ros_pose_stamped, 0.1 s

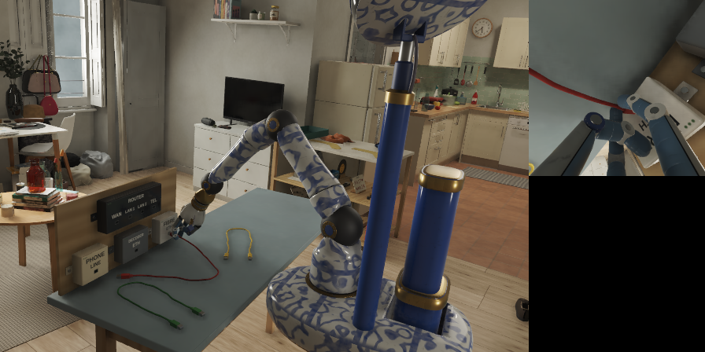R 653 -95 54, 49 0 -87, 87 0 49, 16, tips 0 28 100, 10 4 148, -9 4 148. Base. Camera -215 1099 710, 41 -87 -27, -89 -44 8
pose: {position: {x: 0.6534, y: -0.0953, z: 0.0539}, orientation: {x: 0.683, y: 0.685, z: 0.179, w: 0.178}}
gripper: {position: 0.0164}
thumb: {thumb_x: 0.0000, thumb_y: 0.0283, thumb_z: 0.0998}
index: {index_x: 0.0099, index_y: 0.0037, index_z: 0.1482}
middle: {middle_x: -0.0090, middle_y: 0.0038, middle_z: 0.1481}
base: {forward: 0.0000, left: 0.0000, turn_left: 0.000}

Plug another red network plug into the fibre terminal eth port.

pose: {position: {x: 0.6615, y: -0.0956, z: 0.0557}, orientation: {x: 0.683, y: 0.685, z: 0.180, w: 0.179}}
gripper: {position: 0.0136}
thumb: {thumb_x: 0.0000, thumb_y: 0.0282, thumb_z: 0.0998}
index: {index_x: -0.0052, index_y: 0.0041, index_z: 0.1415}
middle: {middle_x: 0.0097, middle_y: 0.0014, middle_z: 0.1384}
